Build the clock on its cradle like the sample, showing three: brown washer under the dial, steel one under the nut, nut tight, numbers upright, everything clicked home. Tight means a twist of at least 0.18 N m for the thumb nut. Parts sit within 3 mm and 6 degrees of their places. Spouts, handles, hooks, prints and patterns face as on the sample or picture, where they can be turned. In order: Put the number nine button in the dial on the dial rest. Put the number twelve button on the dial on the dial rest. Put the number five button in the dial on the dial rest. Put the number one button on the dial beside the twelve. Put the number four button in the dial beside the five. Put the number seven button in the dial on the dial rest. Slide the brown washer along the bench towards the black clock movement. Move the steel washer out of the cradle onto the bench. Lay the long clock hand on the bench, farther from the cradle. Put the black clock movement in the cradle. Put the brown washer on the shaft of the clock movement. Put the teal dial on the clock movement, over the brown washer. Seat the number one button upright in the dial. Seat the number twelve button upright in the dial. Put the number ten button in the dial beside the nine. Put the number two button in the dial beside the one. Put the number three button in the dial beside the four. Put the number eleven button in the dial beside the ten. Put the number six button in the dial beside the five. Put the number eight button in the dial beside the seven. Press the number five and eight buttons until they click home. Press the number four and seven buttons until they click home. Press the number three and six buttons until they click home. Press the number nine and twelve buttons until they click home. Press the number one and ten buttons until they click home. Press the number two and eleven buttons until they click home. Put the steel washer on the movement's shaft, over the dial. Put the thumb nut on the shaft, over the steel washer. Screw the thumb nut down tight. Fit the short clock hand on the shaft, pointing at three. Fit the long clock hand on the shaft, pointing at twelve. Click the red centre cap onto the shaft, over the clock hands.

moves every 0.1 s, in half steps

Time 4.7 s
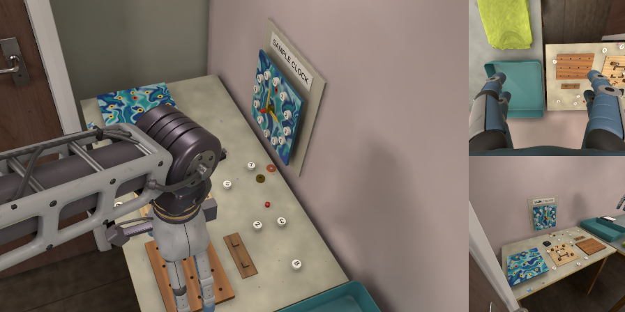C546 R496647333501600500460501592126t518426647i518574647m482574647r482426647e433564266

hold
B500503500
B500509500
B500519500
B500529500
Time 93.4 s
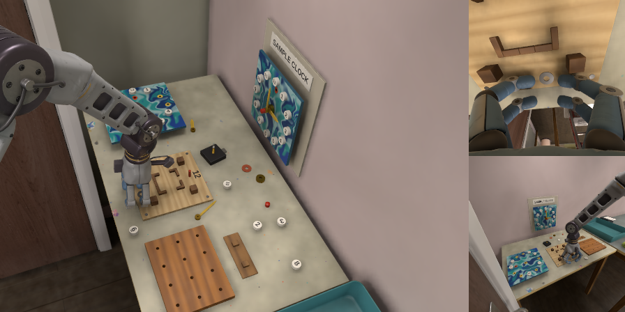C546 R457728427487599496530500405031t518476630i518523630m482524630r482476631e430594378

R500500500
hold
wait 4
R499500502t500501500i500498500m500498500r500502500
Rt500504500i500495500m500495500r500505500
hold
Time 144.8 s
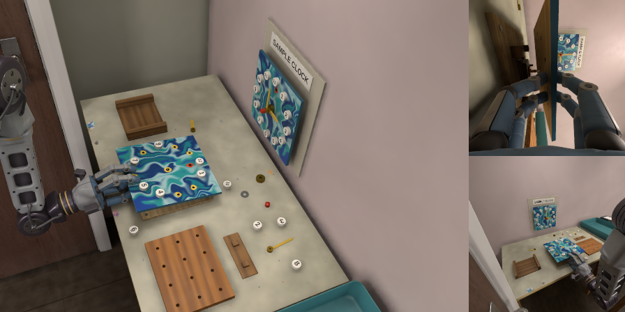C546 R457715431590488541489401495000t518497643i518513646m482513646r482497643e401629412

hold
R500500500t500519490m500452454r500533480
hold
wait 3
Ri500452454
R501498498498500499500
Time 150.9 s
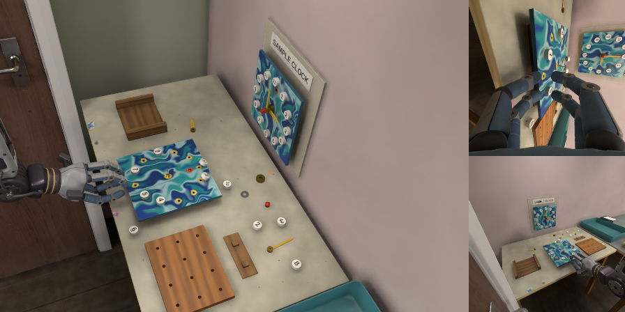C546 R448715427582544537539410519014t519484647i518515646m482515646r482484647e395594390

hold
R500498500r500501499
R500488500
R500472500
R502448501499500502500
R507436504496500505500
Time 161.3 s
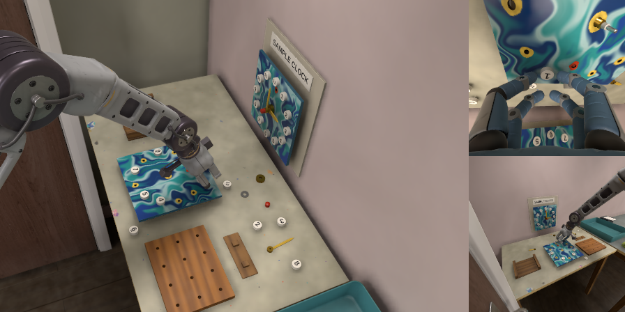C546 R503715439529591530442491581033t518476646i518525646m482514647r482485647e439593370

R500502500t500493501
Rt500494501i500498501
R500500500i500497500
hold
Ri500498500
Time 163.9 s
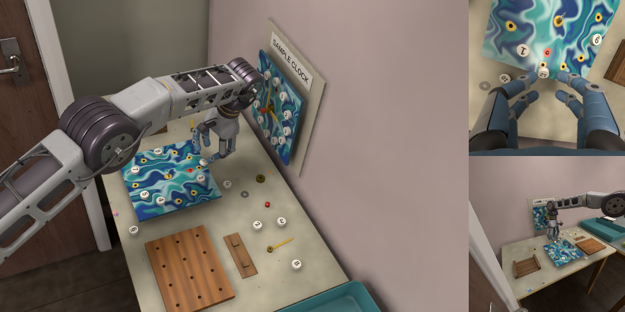C546 R504710454472596499429480567029t518478647i518523647m482523647r482477647e457633387

hold
hold
hold
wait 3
R500506500
R501514498
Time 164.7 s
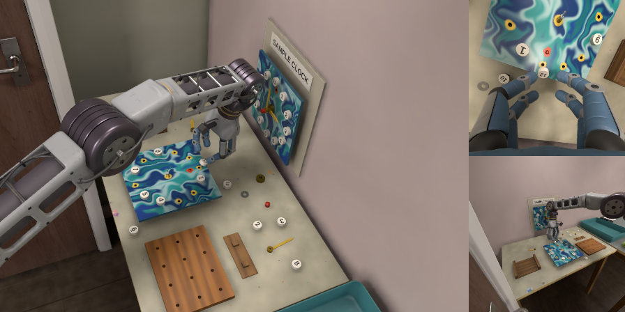C546 R505711454472596499429480567029t518478647i518523647m482523647r482477647e457635387

R501526498
R501530498
R502530501
R500522500t500503500i500497500m500498500r500502500
R500514500t500506500i500494500m500495500r500506500
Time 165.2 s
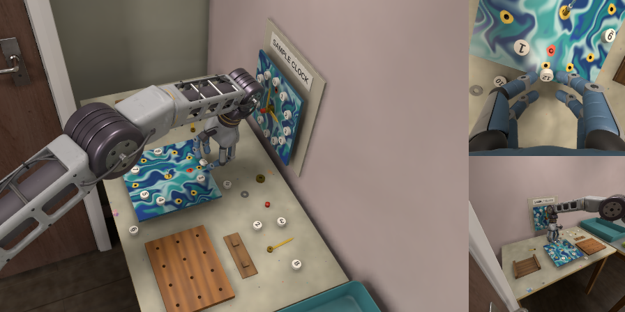C546 R505717454472596499429480567028t518478647i518522647m482522647r482478647e458638388

Rt500506500m500495500
Rt500505500i500494500m500495500r500506500
Rt500502499i500496499m500497499r500503499
Rt500506497i500490496m500492497r500508497
Rt500510495i500484493m500487494r500513494
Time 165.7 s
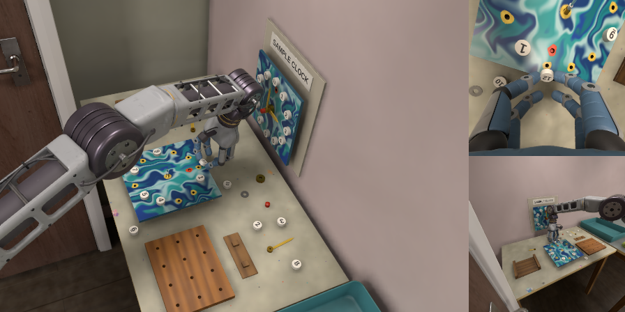C546 R505718454472596499429480567018t518484646i518517647m482513645r482487645e458638388

Rt500512495i500483493m500487494r500513494
Ri500483493m500490496r500510496
Rm500495498r500505498
Rt500512496
hold
hold
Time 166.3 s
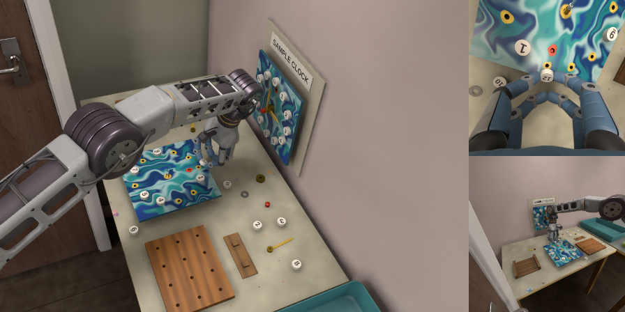C546 R505718454472596499429480567016t518484646i518517646m482507642r482494642e458638388

R500490500504500493500
R498480499509502484500
R491468495517504472500
R488468492522504463500
R483464486524504457500
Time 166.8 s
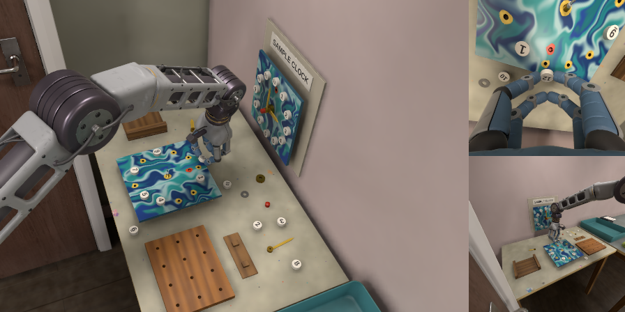C546 R504712453492599512427486567016t518484646i518517646m482507642r482494642e451617383

R480472483528504452500
R475478479531506449500
R478492484526504458500
R488506492517502472500
R497512497509502486500
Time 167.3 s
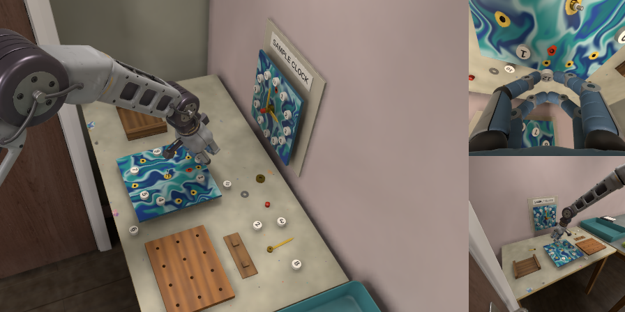C546 R500709451525592531426497567016t518484646i518517646m482507642r482494642e437595374

hold
hold
hold
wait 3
R499502502496502499500
R499506502493506496500
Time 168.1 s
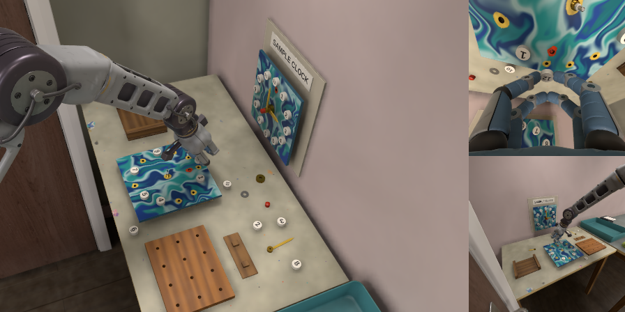C546 R500710450526591532426498568016t518484646i518517646m482507642r482494642e436594374

R499510502493508496500
R500510500
R500512500
R500514500
R500514500
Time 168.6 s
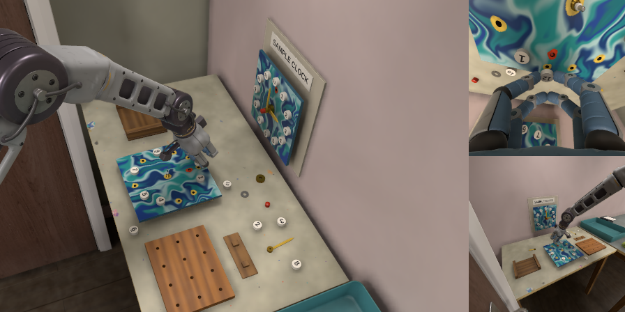C546 R500712451529592527429502570016t518484646i518517646m482507642r482494642e436596376

R500512500
R500512500
R500512500
R500508500t500506498i500491497m500497499r500502499
R500504500t500501500i500499500m500499500r500501500
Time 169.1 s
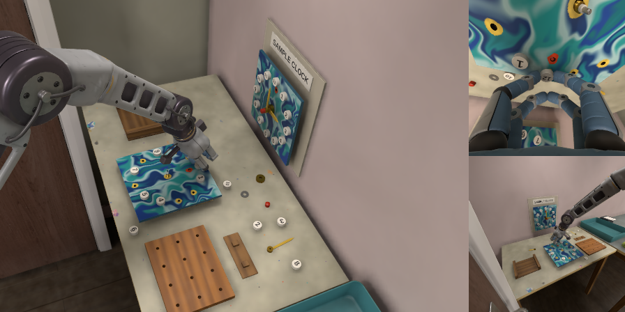C546 R500715451529592527429502570017t518484647i518517646m482507642r482494642e437597377

Rt500499500i500501500m500501500r500499500
hold
Rt500499500i500500499m500501500r500499500
Ri500501500m500501500r500499500
Rt500495500i500505500m500506501r500495501
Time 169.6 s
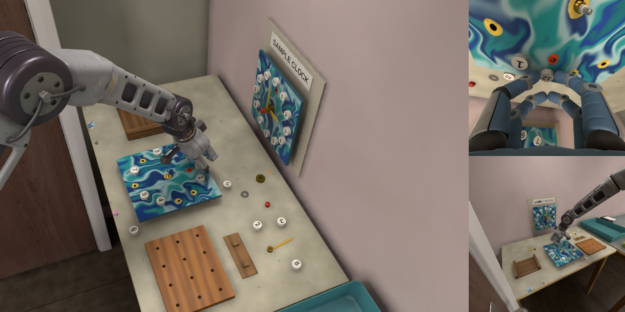C546 R500715451529592527429502570021t518482647i518519646m482508643r482492643e437597377

Rt500495499i500505500m500510502r500490502
Rm500511503r500488503
Rt500499500i500501500m500508503r500490503
Ri500499500m500506502
Rr500497501
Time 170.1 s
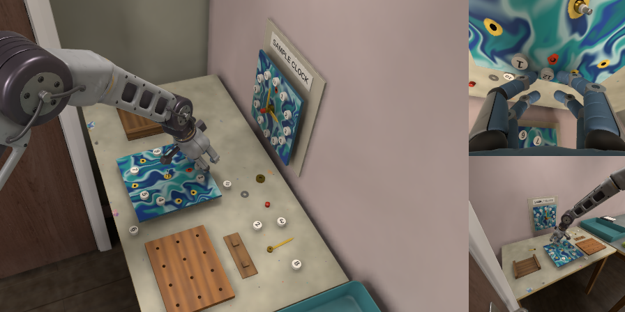C546 R500715451529592527429502570030t518477647i518523646m482520646r482480646e437597377

Rr500498500
hold
Rr500499500
hold
R500492500499504502500
R505482497498508506500
R521478486494514513500
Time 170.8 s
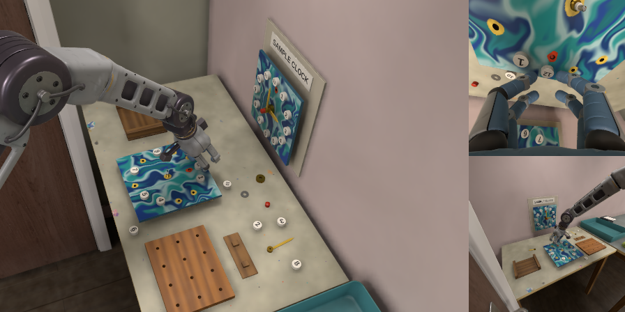C546 R501713450528593525431501573029t518478647i518522646m482522646r482478646e437597377

R545482471487522521500
R569490455481532527500
R582500449480536529500
R581514465485528520500
R567522488492514510500
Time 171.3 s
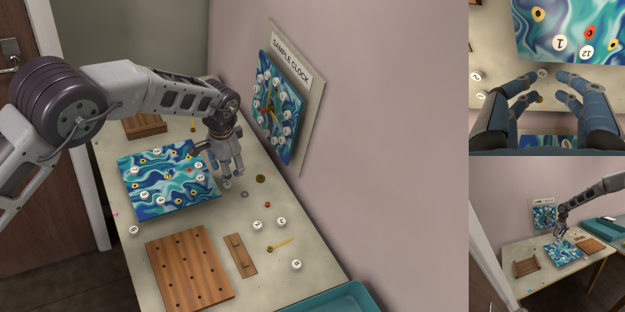C546 R516712440513599508450499587029t518478647i518522646m482522646r482478646e449606376

R541526503
R520524502
R504514501
R500508500
hold
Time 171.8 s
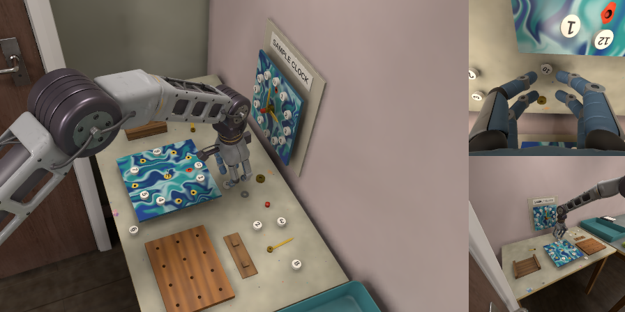C546 R521717440512599507452500587029t518478647i518522646m482522646r482478646e453613378

hold
hold
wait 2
R500506500
R500512500
R502524501
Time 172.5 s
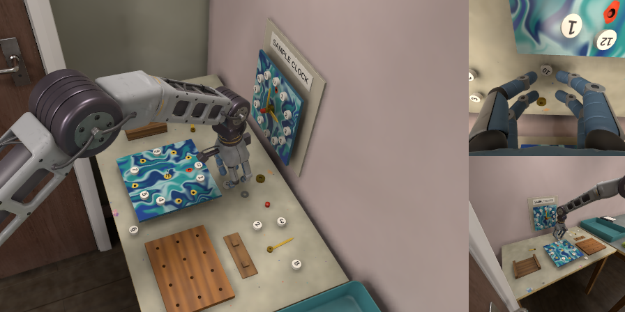C546 R521719441512599507452500587029t518478647i518522646m482522646r482478646e453613378

R502528501
R500528500
R500520500t500502500i500499500m500499500r500501500
R500512500t500505500i500495500m500496500r500504500
R500506500t500505500
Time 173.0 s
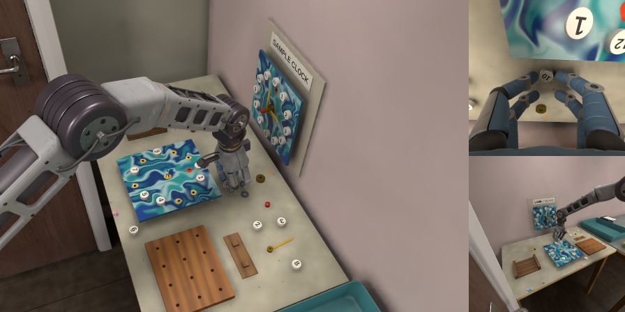C546 R522724441512599507451500587023t518481647i518520646m482520646r482480646e454616379

Rt500505500i500495500m500496500r500504500
Rt500504500i500495500m500496500r500504500
Rt500501500i500501500m500496500r500504500
Rm500496500r500504500
Rt500500499i500500499m500496500r500504500
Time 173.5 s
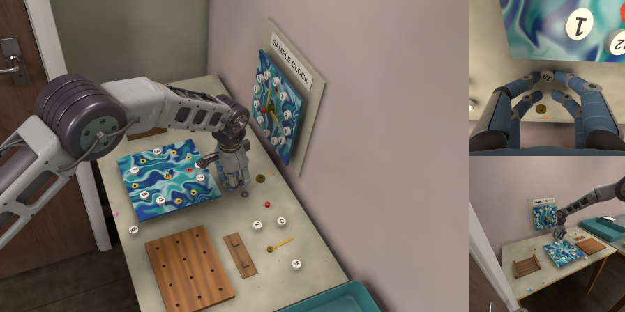C546 R522724441512599507451500587020t518483647i518519647m482514646r482485646e454616379

Rm500496500r500504500
Rm500496500r500504500
Ri500500501m500496500r500504500
Rm500496500r500505500
Rm500496500r500505500
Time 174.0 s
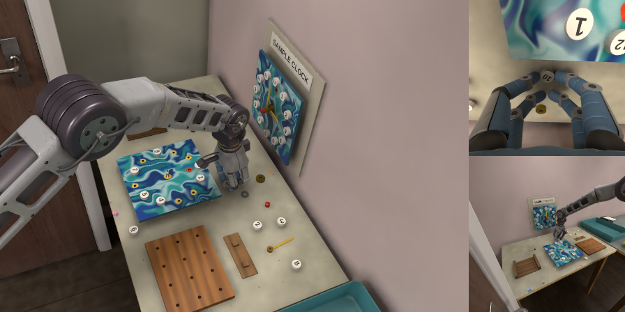C546 R522724441512599507451500587021t518483646i518520647m482509646r482491646e454616379

Ri500500499m500495500r500505500
Ri500496499m500499500r500501500
Rt500505499i500490497m500493497r500507497
Rt500510496i500484494m500487493r500513493
Rt500513495i500482493m500484491r500516491
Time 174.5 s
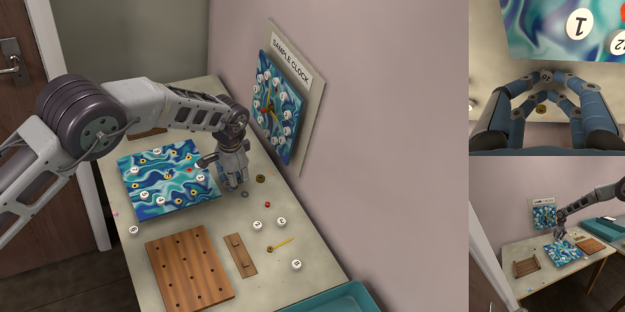C546 R522724441512599507451500587017t518484646i518516646m482506646r482495646e454616379

Rm500485492r500515492
hold
Rm500486493
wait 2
R500490500500498500500
R498476499500494500500
R491454495500486500500
R475442494499478502500
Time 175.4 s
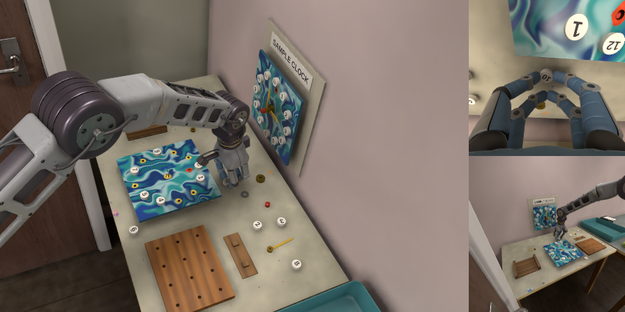C546 R521720440512599508448500585016t518484646i518516646m482506645r482495646e453613378

R444448511499468502500
R416464534499462502500
R400478556500458500500
R400482569500458500500
R402486575500458500500
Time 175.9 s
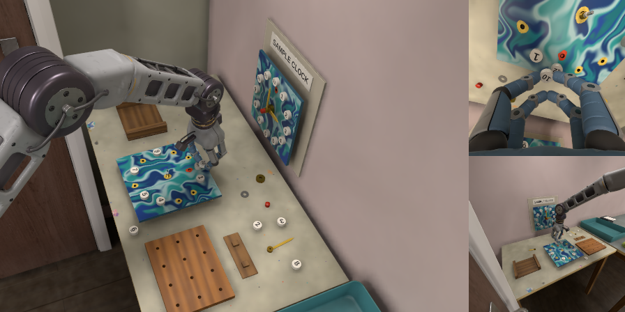C546 R504711448509599510426500567016t518484646i518516646m482506645r482495646e442604379

R407486573500460500500
R416490563502466501500
R430496553502474501500
R455506534500484500500
R475514517
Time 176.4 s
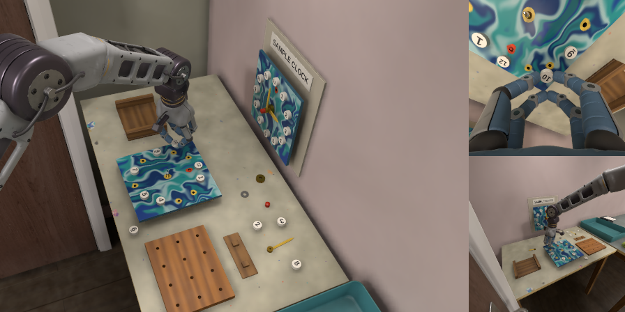C546 R483709465506599513409500542016t518484646i518516646m482506645r482495646e433604386

R492514506
R497504503
hold
hold
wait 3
R501502498502502501500
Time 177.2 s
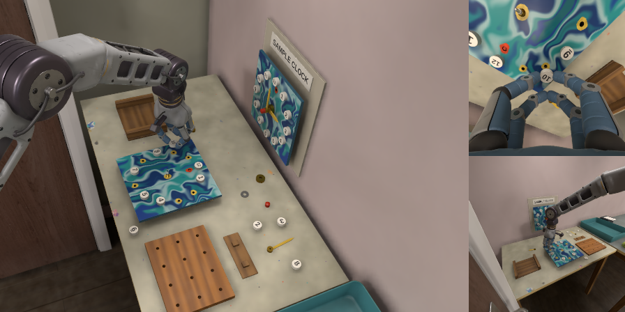C546 R482710465506599513409500542016t518484646i518516646m482506645r482495646e433605387

R503506497502506501500
R504510495503510503500
R503512497501508503500
R501512498
R500512500
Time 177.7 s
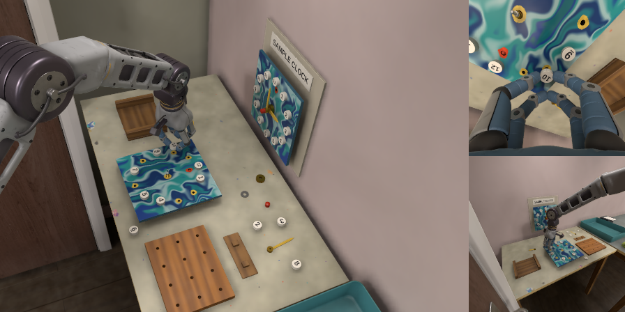C546 R482712465505599514412498547016t518484646i518516646m482506645r482495646e434605387

R500512500
R500512500
R500512500
R500512500
R500512500t500510497i500487496m500488495r500512495
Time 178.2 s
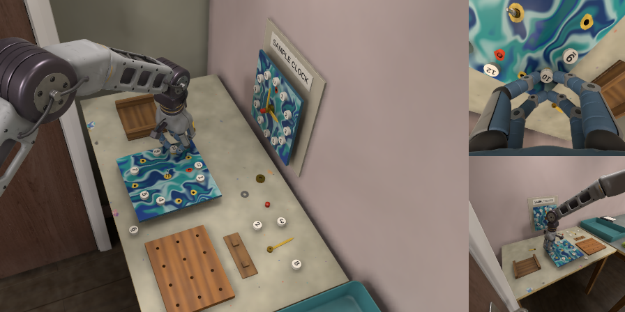C546 R482715465505599514411498546016t518484646i518516646m482506645r482495646e434606387

R500508500t500504499i500495499m500495498r500505498
R500504500t500499500i500500499m500501500r500499500
Ri500500499
Rt500499500
R500500500t500499500i500501500m500501500r500499500
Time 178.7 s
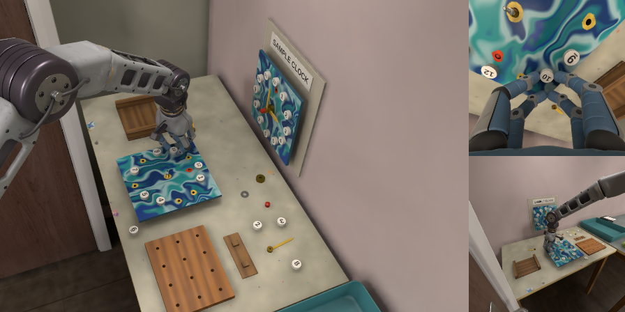C546 R482717465505599514411498546020t518482646i518518646m482507646r482493646e435607388

Rt500497500i500502500m500502500r500498500
Rt500493500i500507500m500508500r500492500
Rm500512500r500488500
Rt500497500i500504501m500512501r500487501
hold
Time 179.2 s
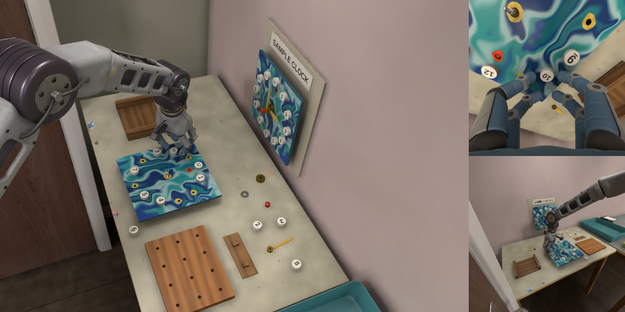C546 R482717465505599514411498546033t518476647i518525646m482518646r482482646e435607388

Rt500502500i500498500m500505500
Rr500498500
Rm500501500
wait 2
R501488498500502500500
R506478494500506500500
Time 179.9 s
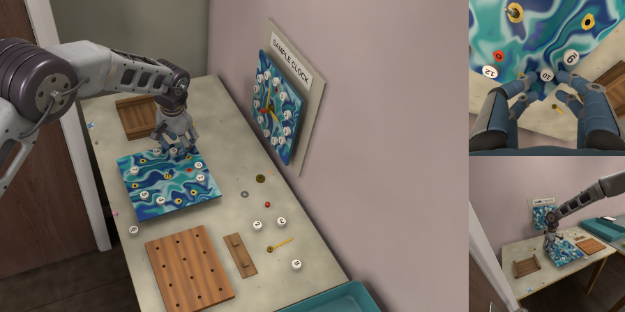C546 R482715464505599514412498547029t518478647i518523646m482522647r482478647e434607387

R524476470500510500500
R546488443498514499500
R567492417498520499500
R579498406498526499500
R584498397499530502500
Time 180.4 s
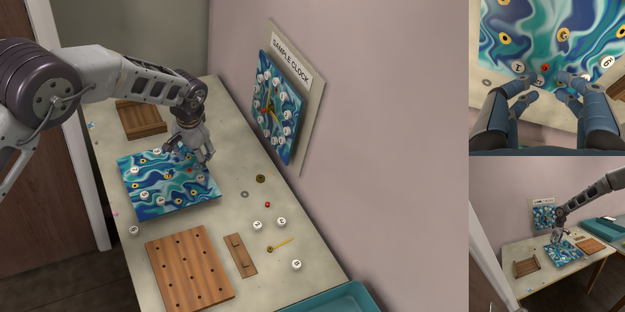C546 R494713450507599512419499559029t518478647i518523646m482522647r482478647e439601379

R584500397499530502500
R584500397498530499500
R584500397498530499500
R584498397498530499500
R586500397498528499500
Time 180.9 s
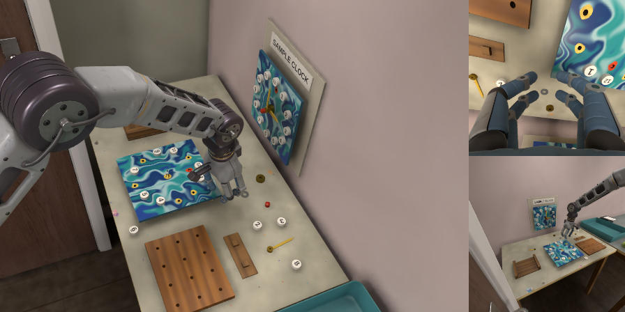C546 R517712421510599509439499579029t518478647i518523646m482522647r482478647e449598367

R586502402499526497500
R590504411499524497500
R590512449
R583520489500506500500
R558526510
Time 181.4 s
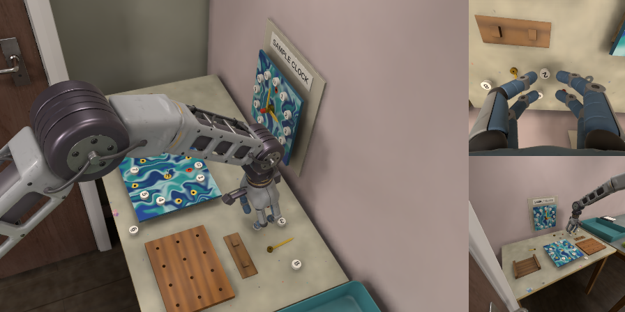C546 R538715407511599508450499587029t518478647i518523646m482522647r482478647e460605359

R530524510
R511516506
hold
hold
hold
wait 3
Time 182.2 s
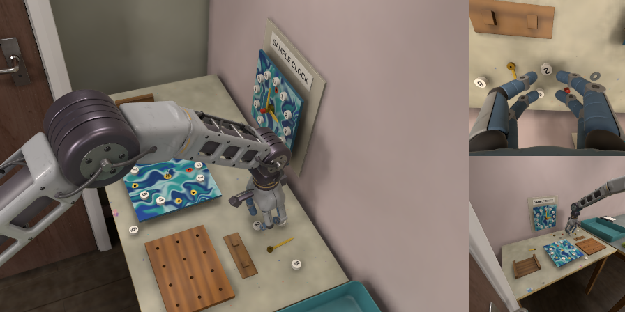C546 R541718408512599508450499587029t518478647i518523646m482522647r482478647e463609361

R500512500
R499524502
R499532502
R499528502t500502500i500499500m500498500r500502500
R500520500t500505500i500495500m500495500r500505500
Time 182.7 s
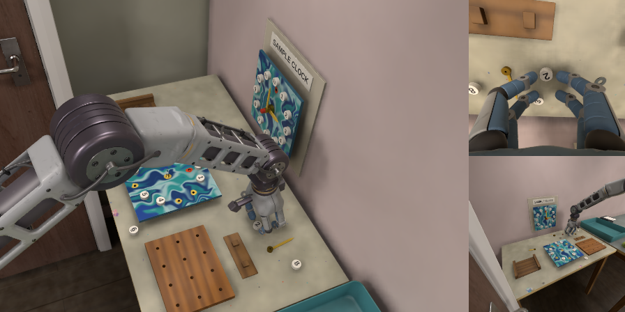C546 R541724408512599508450499587028t518479647i518522646m482521647r482478647e464612362

Rr500505500
Rt500505500i500495500m500495500r500505500
R500500500t500505500i500495500m500495500r500505500
Rt500501500i500500501m500495500r500505500
Rt500499500i500501500m500495500r500505500
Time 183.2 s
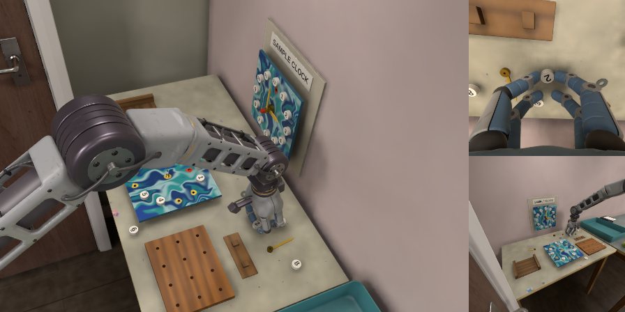C546 R541724408512599508450499587020t518483647i518519647m482514647r482486647e465612362

Rm500495500r500505500
Ri500499499m500495500r500505500
Rm500495500r500506500
Rm500495500r500506500
Rt500502499m500499499r500501499
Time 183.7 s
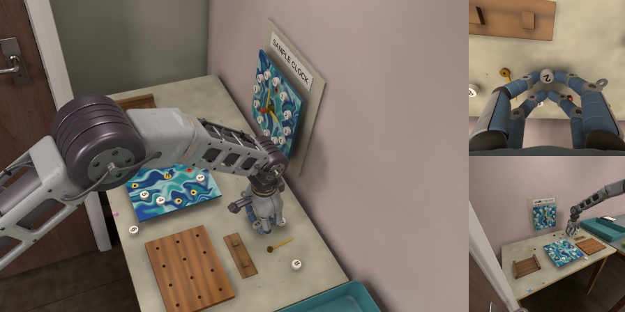C546 R541724408512599508450499587021t518482647i518519647m482508647r482493647e465612362

Rt500507498i500492498m500493497r500507497
Rt500511496i500485495m500487493r500512493
Rt500511496i500484494m500486493r500513493
Rm500487494r500513494
hold
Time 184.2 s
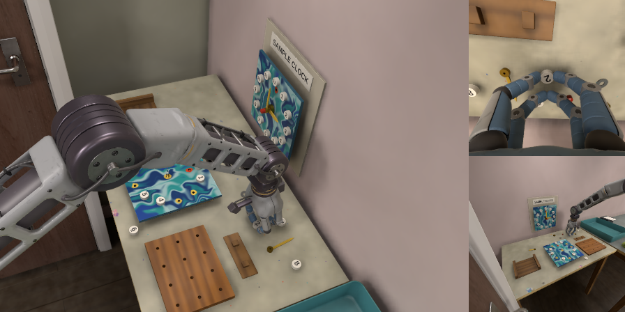C546 R541724408512599508450499587017t518484646i518517646m482506646r482495646e465612362

Rr500513494
Rm500487494
Rt500511496i500484494
R500494500m500486493r500514493
R500482500500504500500
R486470506500510500500i500483494
R458464518500516500500
R428464533499522502500
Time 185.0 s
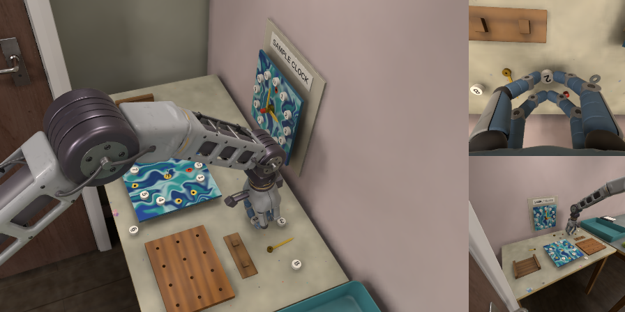C546 R537719410512599507456499590016t518485646i518517646m482506645r482495646e462608362

R404466544499528502500
R391468551501532503500
R386466553502534501500
R394472550501534503500
R406478543499530502500
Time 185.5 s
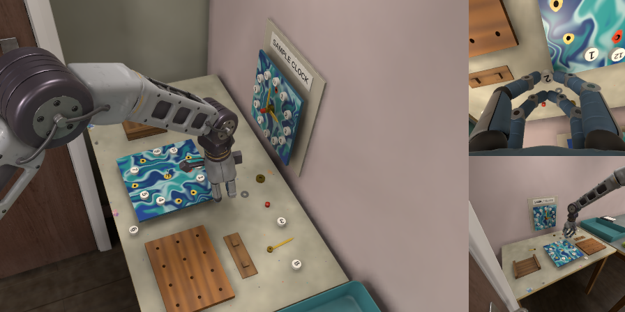C546 R514712421513599505478498598016t518484646i518517646m482506645r482495646e446596367

R431490532499522502500
R456504519500514500500
R478512510
hold
hold
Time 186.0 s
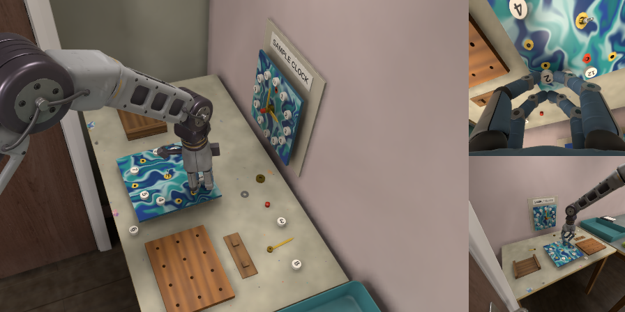C546 R501711427514599503492498600016t518484646i518517646m482506645r482495646e440594370

hold
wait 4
R498502499
R494504498
R491504495
R491506495
